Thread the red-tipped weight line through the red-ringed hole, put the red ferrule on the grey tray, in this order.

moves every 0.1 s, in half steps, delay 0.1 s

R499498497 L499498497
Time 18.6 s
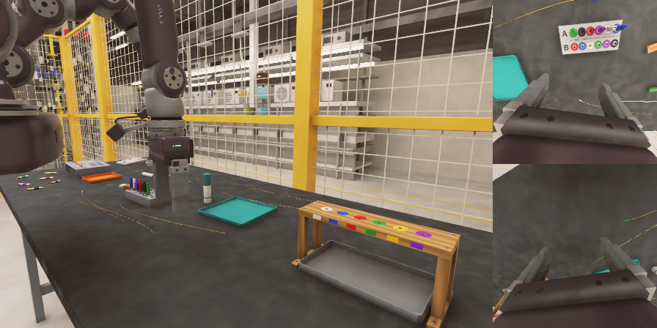C511 R464544382500600500444500583094e453418371 L437536482500600500444500583094e406423454

B504499504
B515496515
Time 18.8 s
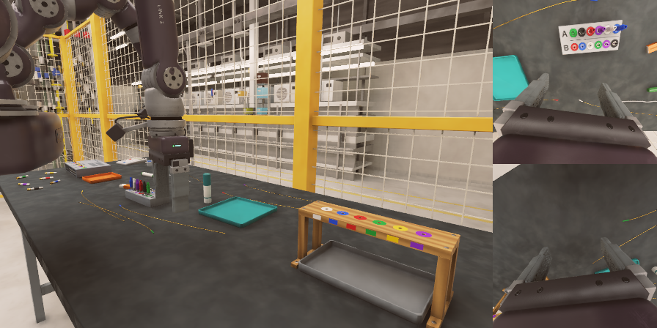C511 R464544382500600500444500583094e453418371 L437536482500600500443500582094e406423454

R502500501 B530493528
B543490541
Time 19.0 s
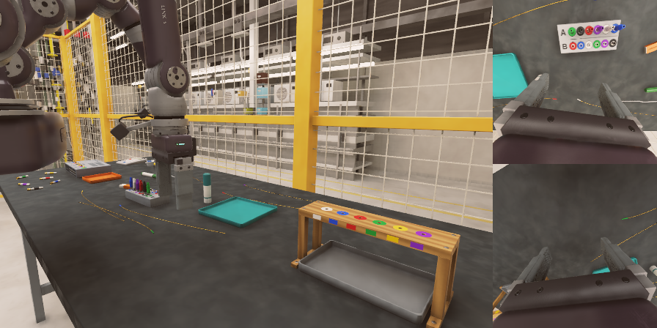C511 R466543385501600501442500581094e455418373 L436535484500600500441500581094e407423456

B551488549
B555488553
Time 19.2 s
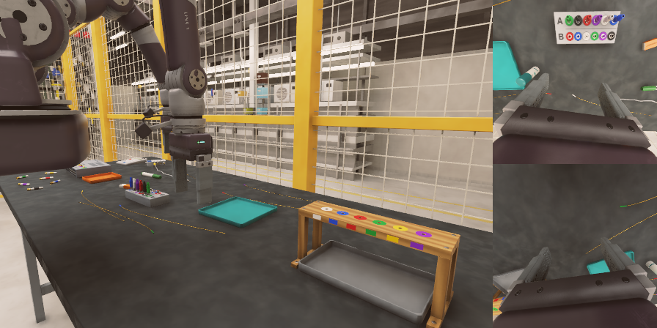C511 R475543394501600501437500577094e463418381 L438535491500600500436500577094e410423460

B554489551
B547490545
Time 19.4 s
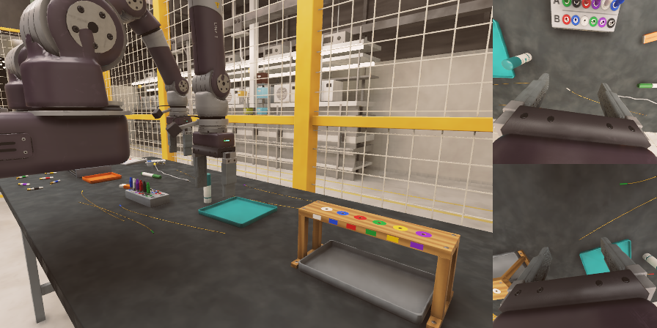C511 R484544407500600500431500572094e473418392 L441536501500600500430500572094e414423467

B536491535
L493496496 B522494522
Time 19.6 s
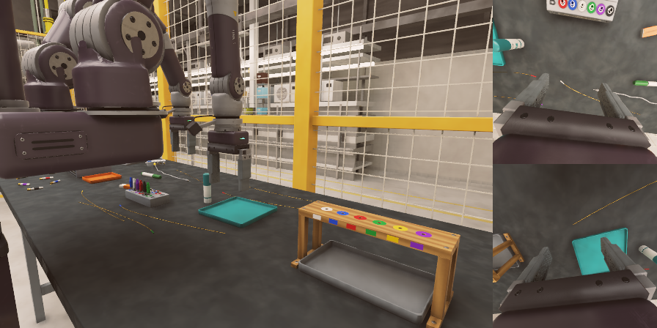C511 R491544417500600500426500568094e480418402 L441536508500600500426500567094e417423473

hold
hold
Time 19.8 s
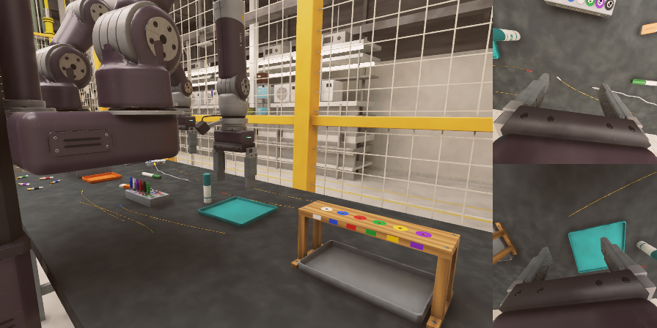C511 R493544421500600500425500566094e484418407 L441536511500600500424500565094e418422476

hold
hold
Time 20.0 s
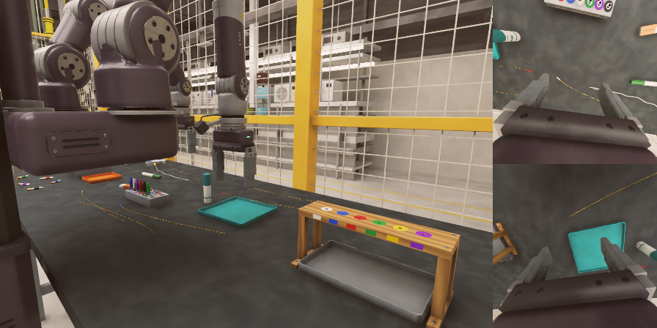C511 R492543420500600500425500566094e484418408 L440535510500600500424500565094e418422476

hold
hold
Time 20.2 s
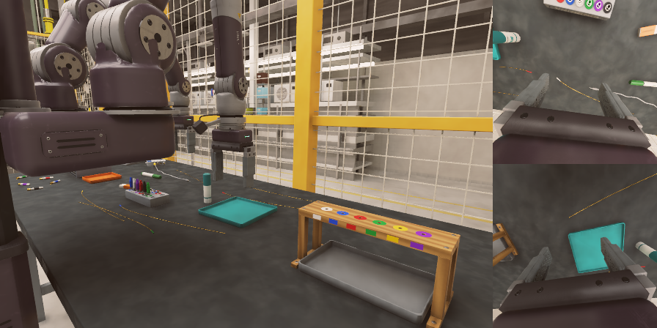C511 R492544421500600500425500566094e484418408 L441536510500600500424500565094e418423476

hold
hold
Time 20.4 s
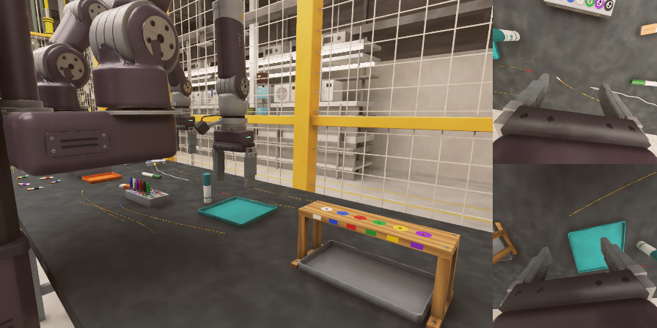C511 R493544421500600500425500566094e484418408 L441536511500600500424500566094e418423476

hold
hold
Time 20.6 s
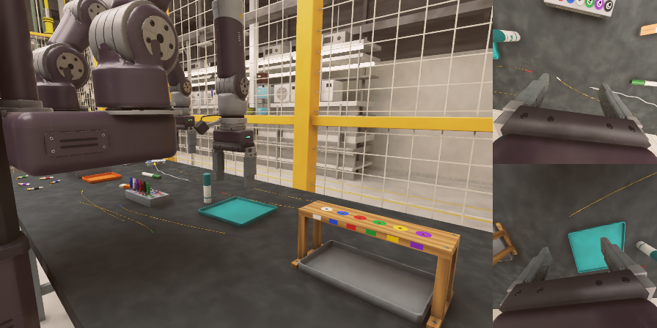C511 R492544420500600500425500566094e484418408 L441536510500600500424500566094e418423476

R506500514500508500460
R513500532500520500460
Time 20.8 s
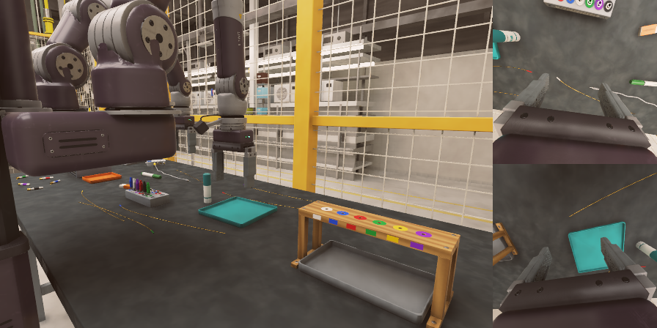C511 R492544421500600500425500566094e484418408 L441536510500600500424500566094e418423476

R520498549500532500460
R525498565500540500471
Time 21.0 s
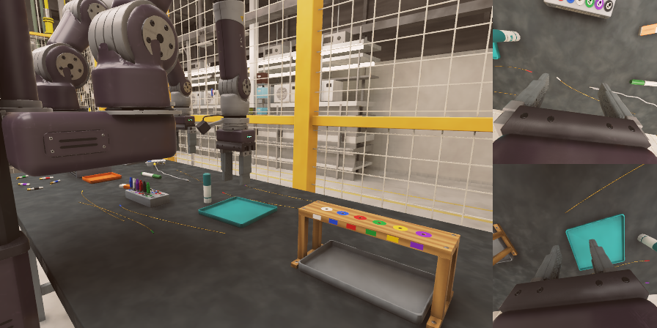C511 R494544425500600500431500573043e485419409 L441536510500600500424500566094e418423476

R534498584500552500500
R539500601500562500500
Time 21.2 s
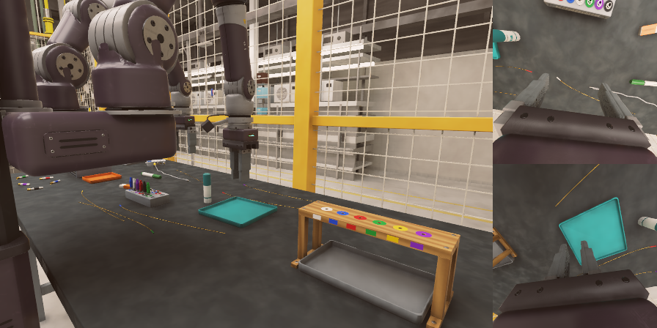C511 R497544433500600500444500583025e485420411 L441536510500600500424500565094e418423476

R541500608501566498500
R541502606501566498500
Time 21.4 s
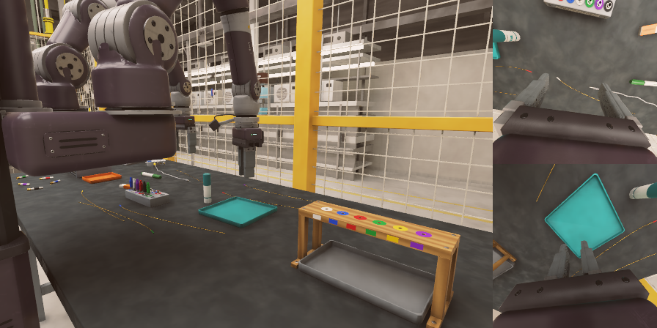C511 R501544444500600499465501594025e486423415 L441536510500600500424500565094e418423476

R538514596503566499500
R534530584503566499500
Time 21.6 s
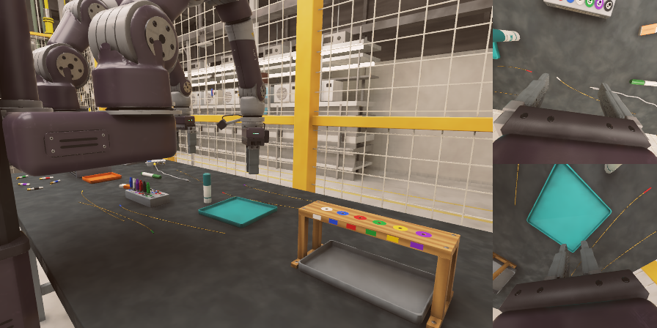C511 R505544455500600499488501599025e487428420 L441536511500600500424500566094e418423476

R526556567503566499500
R521574551503564499500
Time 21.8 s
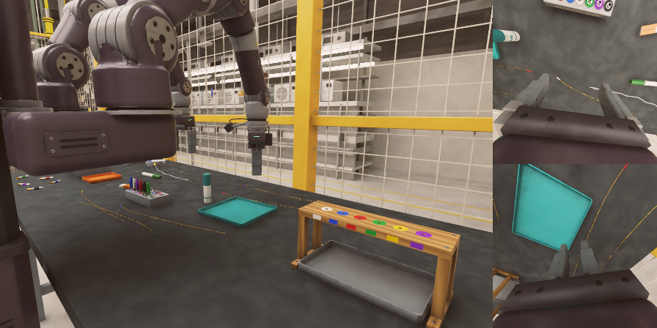C511 R509550465500600499518501598025e490438427 L441536510500600500424500566094e418423476

R514582534503556499500
R508576521503544499500
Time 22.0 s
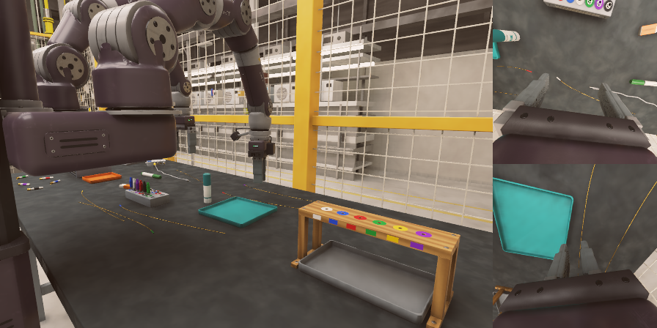C511 R511557469499600499534501594025e491443429 L441536510500600500424500566094e418423476

R505560512503530499500
R504542508503520499500
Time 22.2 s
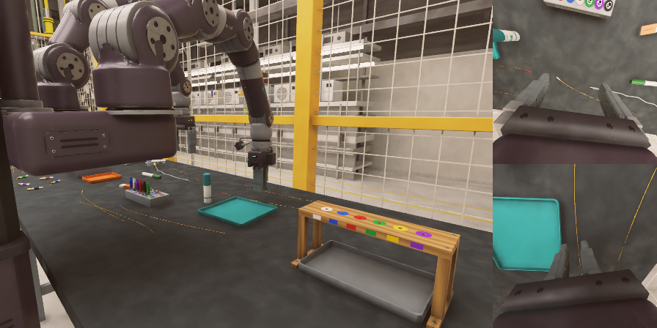C511 R511564471499600499548501588025e492451432 L441536511500600500424500566094e418423476

R501522503503510499500
hold
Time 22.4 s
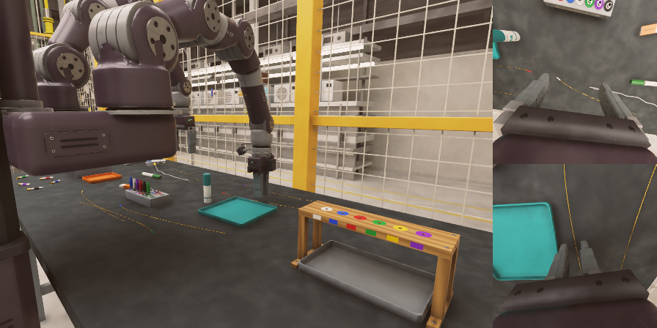C511 R512568472499600499553501585025e492456433 L441536510500600500424500565094e418423476

R499500497
hold
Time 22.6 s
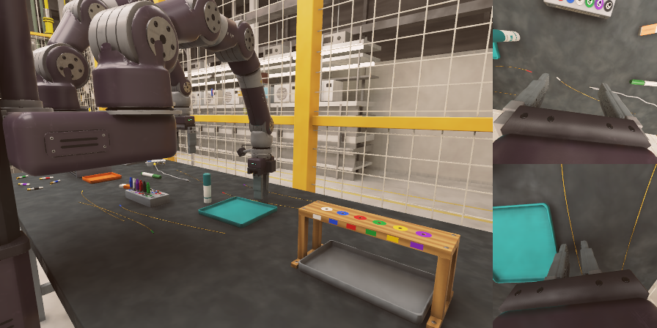C511 R512569472500600500553500585025e492457433 L441536510500600500424500565094e418423476

hold
R503502499
R504506499
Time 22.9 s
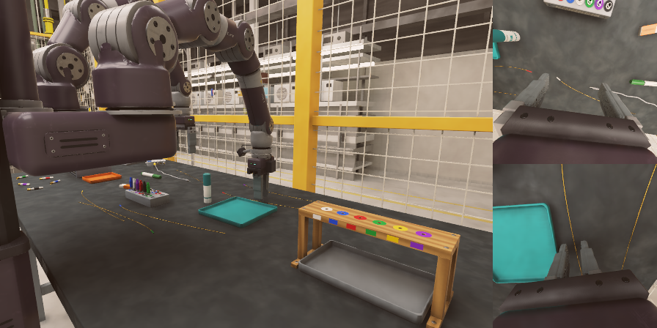C511 R512569472500600500553500585025e492457433 L441536510500600500424500565094e418423476

R504508499
R502508501
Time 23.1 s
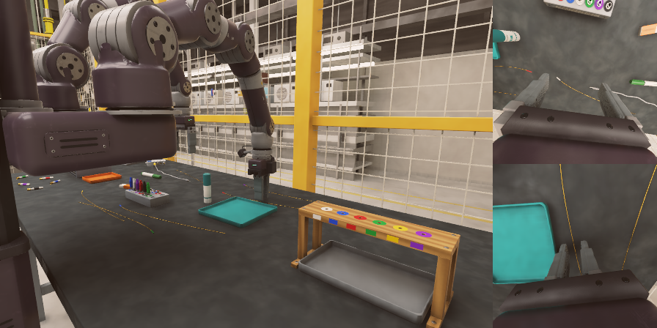C511 R512570472500600500553500585025e493458433 L441536510500600500424500565094e418423476

R502508501
R501508498
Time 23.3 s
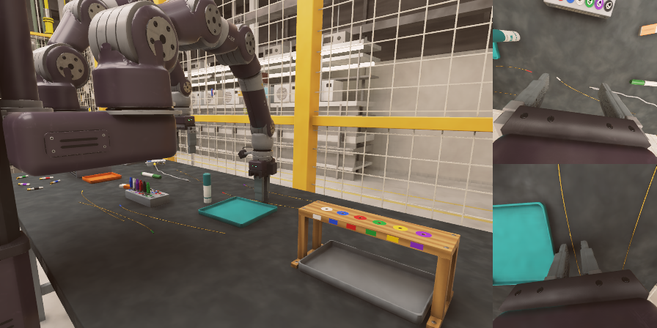C511 R513571472500600500553500585025e493459433 L441536510500600500424500565094e418423476

R501508498
R499508497
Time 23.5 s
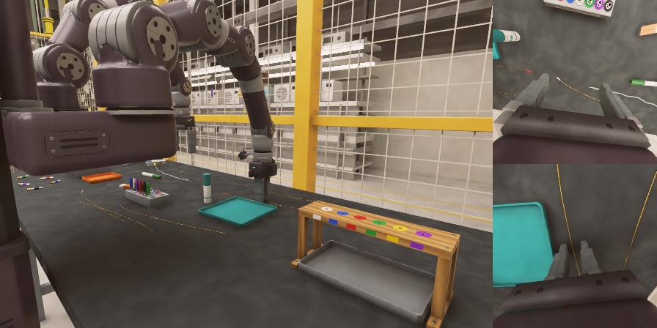C511 R513572472500600500553500585025e493460434 L441536510500600500424500565094e418423476

R499510497
R499510497
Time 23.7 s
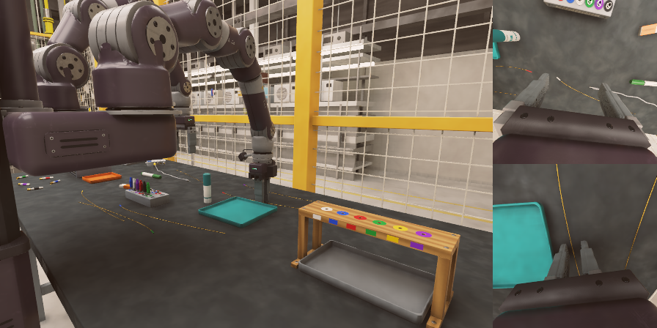C511 R513573472500600500553500585024e493461434 L441536510500600500424500566094e418423476

R499498497
hold
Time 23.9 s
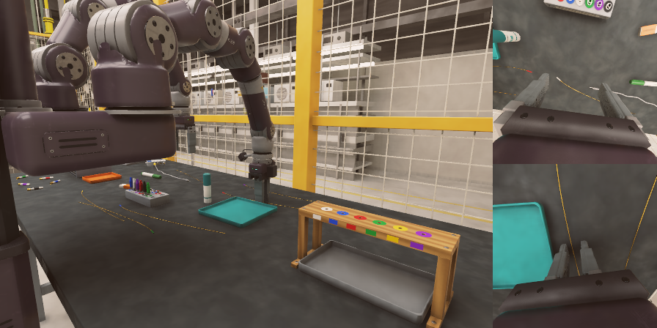C511 R513573472500600500553500585025e493461434 L441536510500600500424500566094e418423476

hold
hold
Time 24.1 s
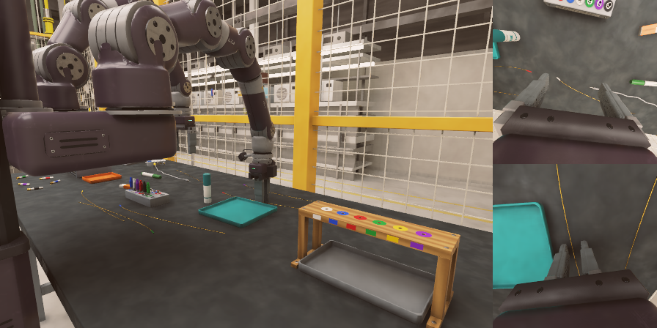C511 R513573472500600500553500585025e493461434 L441536511500600500424500566094e418423476

hold
hold
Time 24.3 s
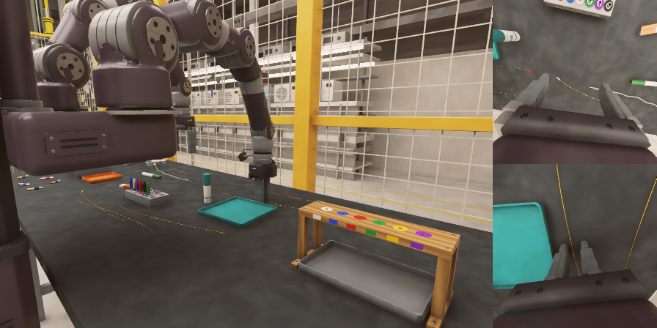C511 R513573472500600500553500585025e493461434 L441536510500600500424500565094e418423476

hold
R501500498500500500493
hold
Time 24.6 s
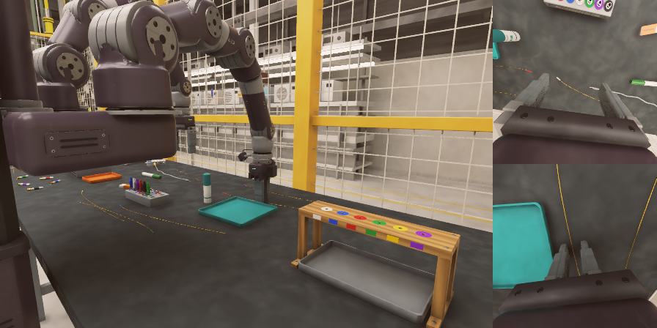C511 R513573472500600500553500585025e493461434 L441536510500600500424500565094e418423476

hold
R501500498500500500493
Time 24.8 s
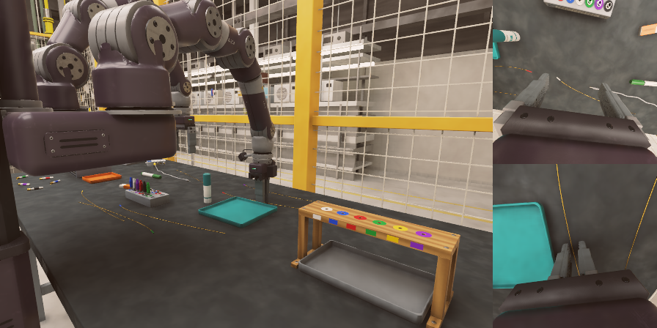C511 R513573472500600500553500585018e493461434 L441536510500600500424500565094e418423476

hold
R499500497500500500497
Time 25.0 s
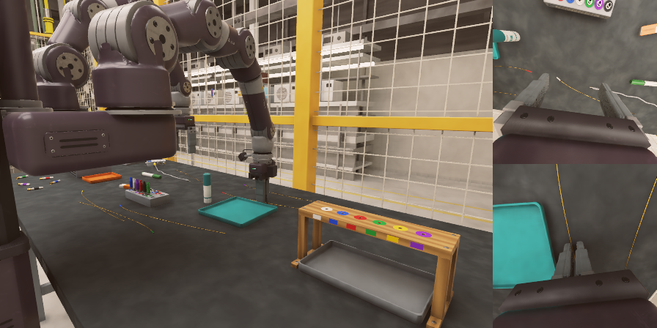C511 R513573472500600500553500585010e493461434 L441536510500600500424500565094e418423476

hold
R499500497500500500497
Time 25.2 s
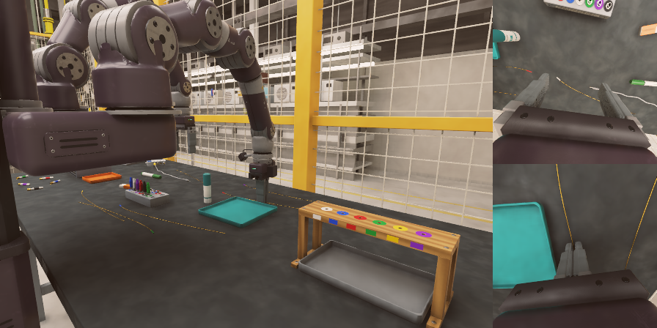C511 R513573472500600500553500585005e493461434 L441536510500600500424500565094e418423476

hold
hold
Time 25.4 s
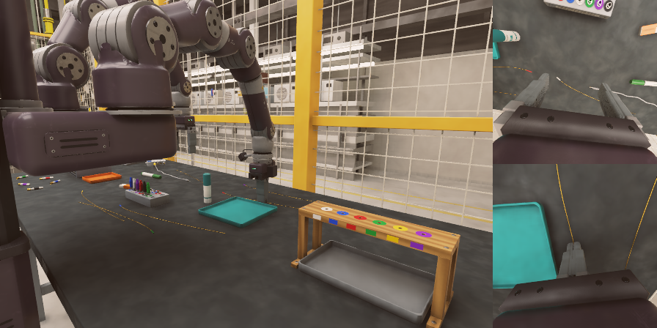C511 R513573472500600500553500585000e493461434 L441536510500600500424500566094e418423476

R499496497
R499482497
R501462498
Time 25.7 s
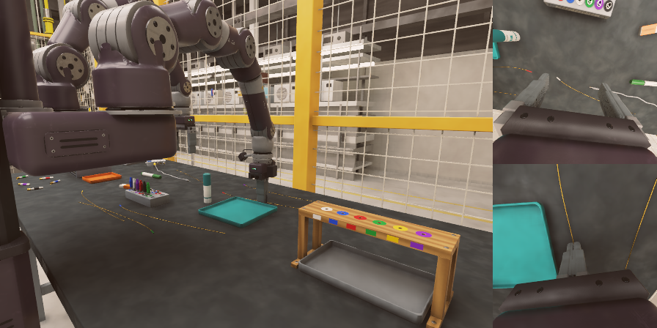C511 R513573472499600500553501585000e493461434 L441536510500600500424500565094e418423476

R501442498
R501434498
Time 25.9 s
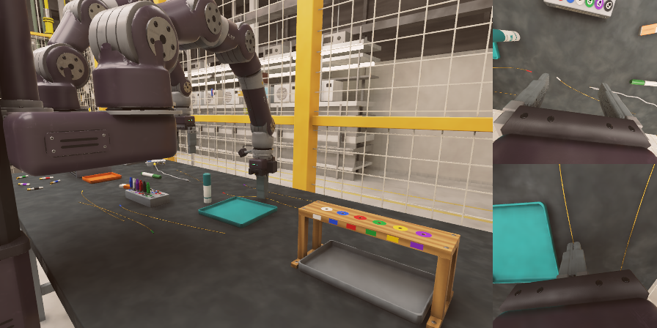C511 R513568472500600500553500585000e493458433 L441536511500600500424500565094e418423476

R499454497
R499480497500500500500
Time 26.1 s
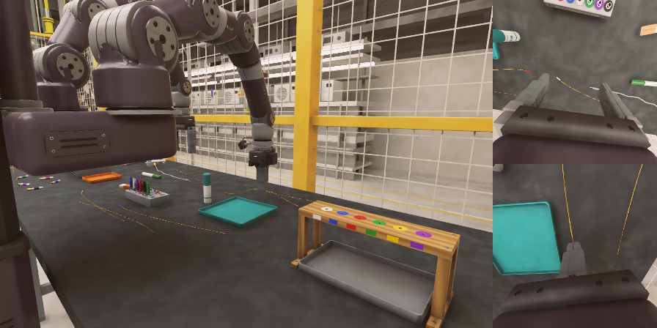C511 R513561472500600500553500585000e492452432 L441536510500600500424500565094e418423476

hold
hold
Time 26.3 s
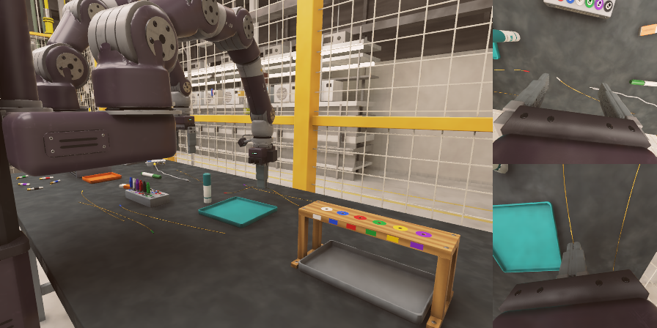C511 R513560472500600500553500585000e492450431 L441536510500600500424500565094e418423476

hold
hold
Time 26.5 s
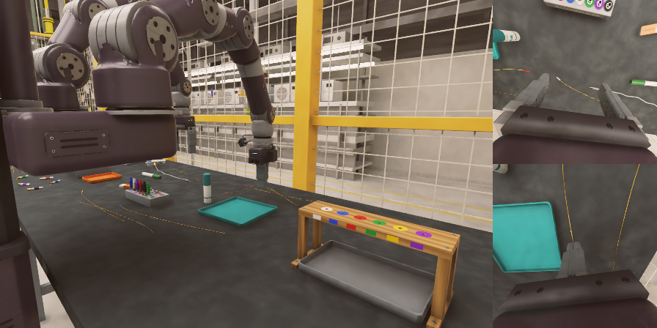C511 R513560472500600500553500585000e492450431 L441536511500600500424500565094e418423476

hold
R499496497
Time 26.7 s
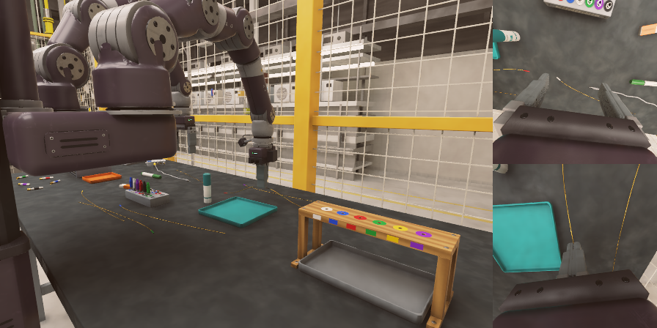C511 R513560472500600500553500585000e492450431 L441536510500600500424500565094e418423476

hold
hold
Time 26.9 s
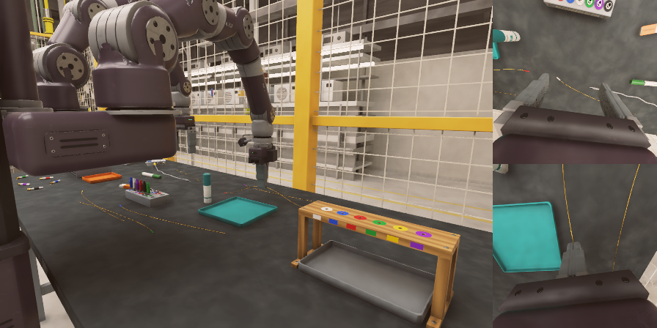C511 R513560472500600500553500585000e492450431 L441536510500600500424500566094e418423476

hold
hold
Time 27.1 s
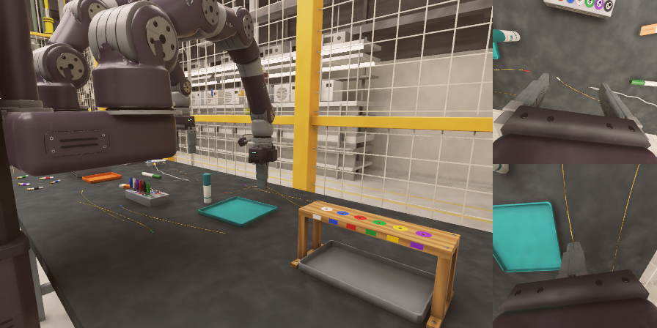C511 R512560472500600500553500585000e492450431 L441536510500600500424500565094e418423476

hold
hold
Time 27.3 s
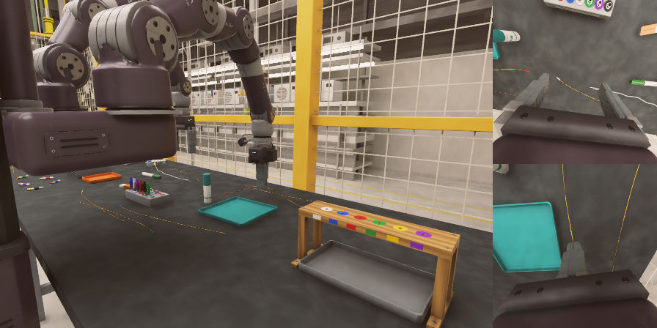C511 R512560472500600500553500585000e492450431 L441536510500600500424500565094e418423476

hold
hold
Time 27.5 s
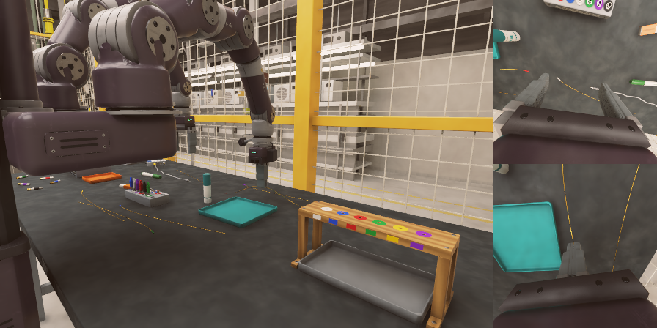C511 R512560472500600500553500585000e492450431 L441536510500600500424500565094e418423476

hold
hold
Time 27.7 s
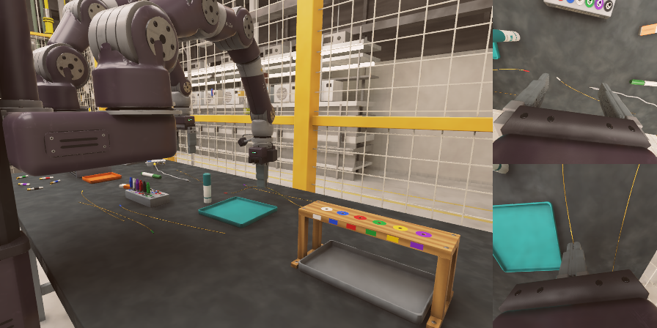C511 R512560472500600500553500585000e492450431 L441536510500600500424500565094e418423476

hold
hold
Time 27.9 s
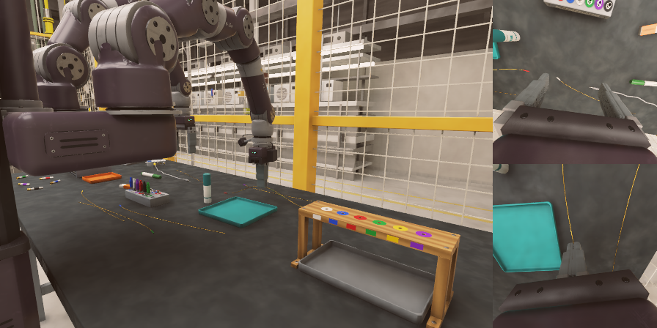C511 R512560472500600500553500585000e492450431 L441536510500600500424500565094e418423476

hold
hold
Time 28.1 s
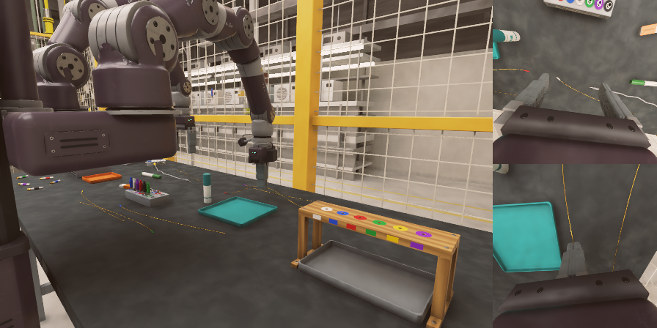C511 R512560472500600500553500585000e492450431 L441536510500600500424500565094e418423476

hold
hold
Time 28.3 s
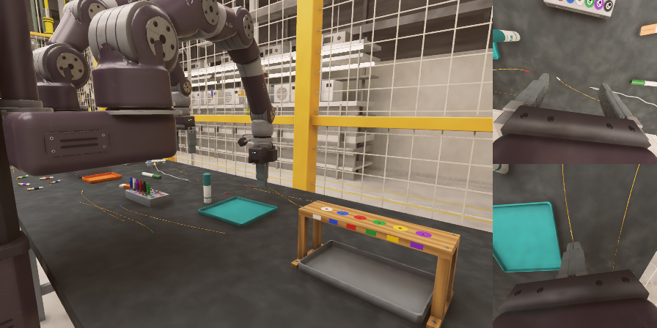C511 R512560472500600500553500585000e492450431 L441536510500600500424500565094e418423476

hold
R503482490501494498500
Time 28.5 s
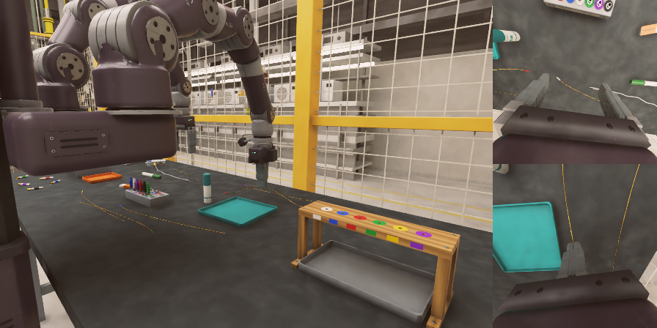C511 R512560472500600500553500585000e492450431 L441536510500600500424500565094e418423476

R506462483501488498500
R509440473499480497500
